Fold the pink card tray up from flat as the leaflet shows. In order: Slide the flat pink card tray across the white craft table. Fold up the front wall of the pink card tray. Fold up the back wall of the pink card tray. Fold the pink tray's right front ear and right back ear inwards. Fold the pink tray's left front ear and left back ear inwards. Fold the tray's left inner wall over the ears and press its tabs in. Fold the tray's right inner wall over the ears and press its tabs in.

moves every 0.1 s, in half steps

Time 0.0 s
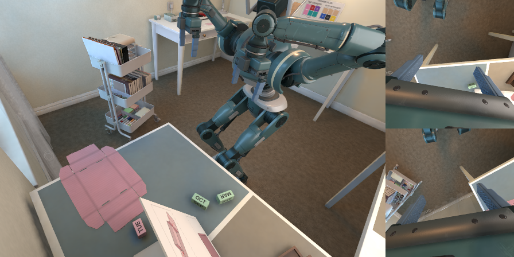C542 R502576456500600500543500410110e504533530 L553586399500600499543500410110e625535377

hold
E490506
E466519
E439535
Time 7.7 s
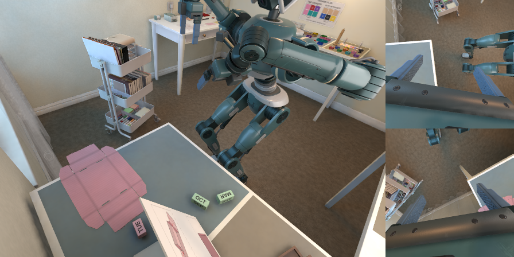C542 R501564455500600500543500410110e504521530 L526581395475581553590500543110e613550361

B527505523
B540508534
B550511543
B557513549
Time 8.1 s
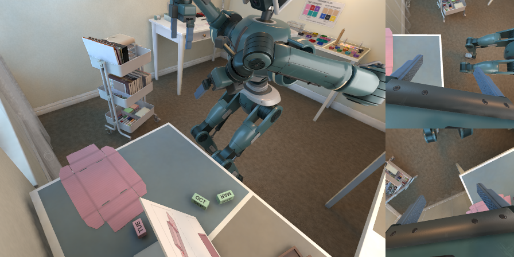C542 R493564437500600500551500414110e488521511 L522581380470581550586500551110e612550354

B561514552
B561514552
B558513550
B552512545
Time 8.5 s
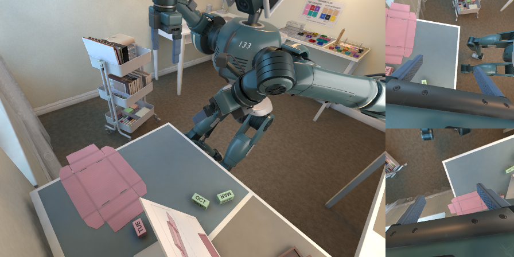C542 R482564404500600500564500423110e466521477 L520581352463581545577500564110e613550341

L500500500 B542509536
B529507526
B517504515
hold
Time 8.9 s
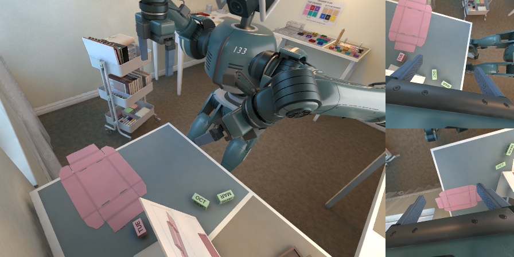C542 R479564386500600500570500429110e457521457 L521581337459581542572500570110e615550334

hold
hold
hold
hold
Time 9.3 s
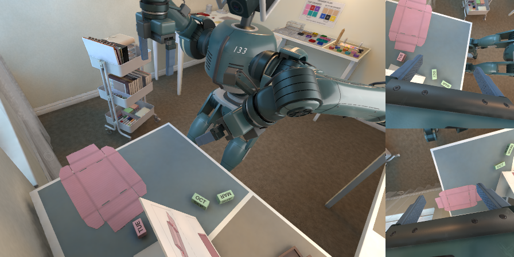C542 R479564387500600500570500428110e457521458 L521581337459581542572500570110e615550334

hold
hold
R506524500501514493460 L462520499496500504460
R511548500501528487460 L426540497493500507460
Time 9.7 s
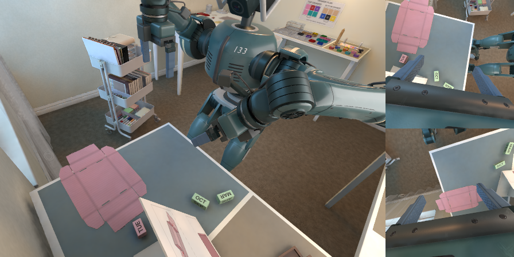C542 R480567386503600500565498424106e457522457 L516584337458581540572503570101e613550333

R508560500501534484460 L409550497493500507460
R511558500501534484460 L411550496492498508460
R514556500501534484460 L411548496490498510460
R513556501503534483460e483518506 L411548496492498511460e432500492
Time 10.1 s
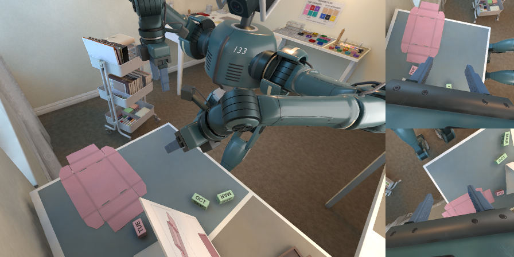C542 R482580386514599499543493410070e452527458 L497594336453581535571511569065e599550330

R511558500503534483460 L409548497492500511460
R511558500501534484460 L411548496490500510460
R513556501501534484460 L409548494490498510460
R511556500501534484460 L411548496490498510460
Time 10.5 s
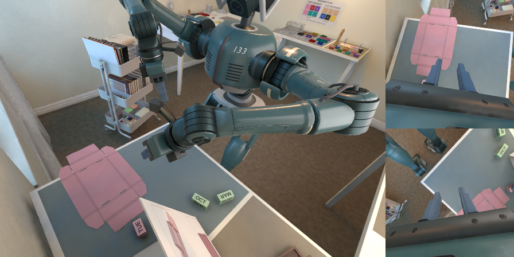C542 R485592386526597495518491402034e448532460 L478605335447579530570521569029e583552329

R511556500501534484461 L411548496492498508467
R511556500501534484500e487518507 L411548496493498510500
R513556501501532484500 L411548496492500511500
R514558500503534483500 L409548494490500510500
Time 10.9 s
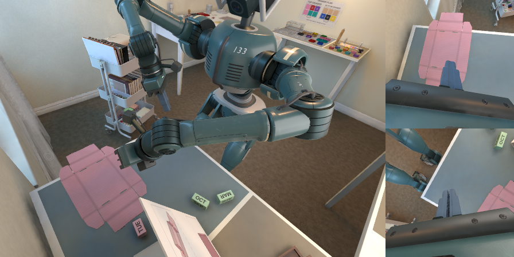C542 R488604386535593489492492401000e444536461 L459615335442577525568529567000e566558331

R511556500501534484500 L409548494490498510500
R511556500501534484500 L414552496490498510500
R511556500503534486500 L424562497490498510500
R510558501503534486500 L436574496492498511500
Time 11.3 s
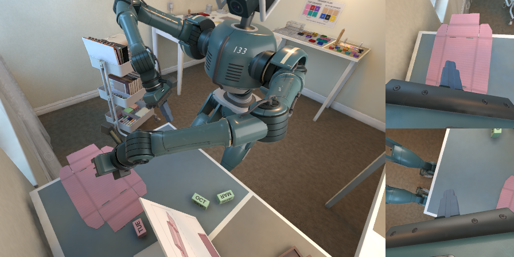C542 R490616386541589481466496406000e441542462 L442627334437575520566538565000e550568337

R508558500501534484500e490520504 L456588496490498513500e460558525
R506558500501534484500e492520503 L476590496490498510500
R506556500501534484500e492522500 L492574497493500507500
R504554501501532484500e492524500 L497552500497500503500
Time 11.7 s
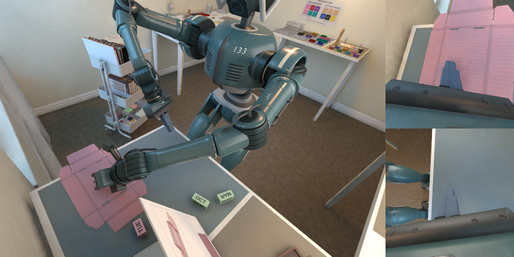C542 R491627386545585472446502416000e439547463 L437643334433572516563545563000e544580341

R503532500501520490500 L499524499
R500510500 L500508500
hold
hold
R500524500500514494500 L525506523
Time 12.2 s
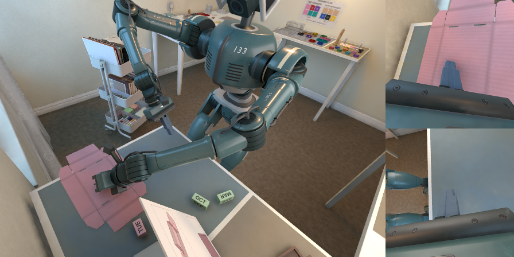C542 R491632386546583469439505421000e439549463 L437646334432572515563546563000e543582342

R500546500500526489500 L552508547
R501536501501518490500 L566508558
R500512500501506496500 L565508559
L568508557
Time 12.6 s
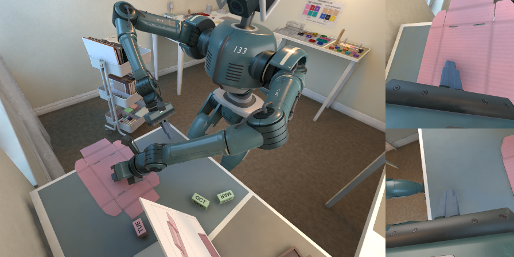C542 R492638386547580464430509429000e438552462 L446645342431571515562547563000e552571336

R500500500 L574510551503500494500
L576510545507500490500
L579510545513500484500
L578510544520500477500
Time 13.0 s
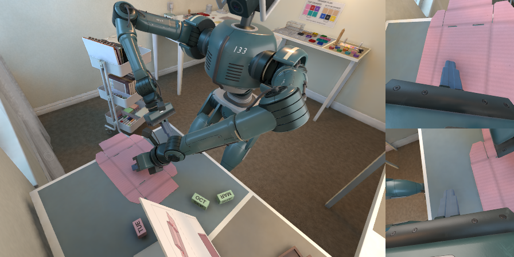C542 R492638386547580464430509429000e438552462 L460645353433572517563543564000e555557335

L569510541523500475500
L547508527516502482500
L521508513507502490500
hold
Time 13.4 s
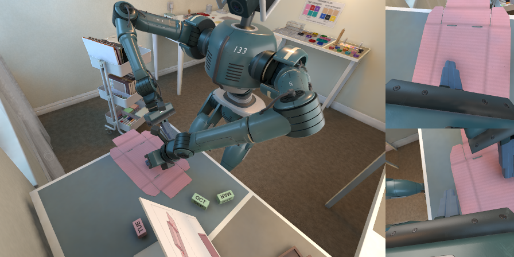C542 R492638386547580464430509429000e438552462 L471646359442577526568527568000e562559332

hold
R507526504500496500500 L501512499510498487500
R514548508500494500500 L499514499520496477500
R511552506500494500500 L500518497527496473500
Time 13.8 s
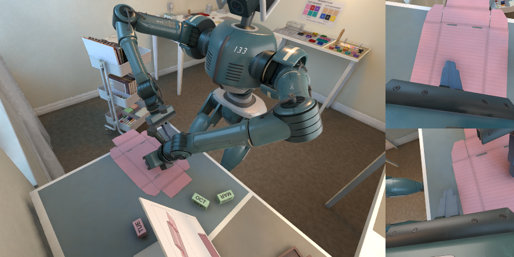C542 R493643387548580465432509428000e438555460 L471646359448579531568517571000e562563331

R503538500 L500520497525496475500
R499522499 L501520499516498482500
hold
hold
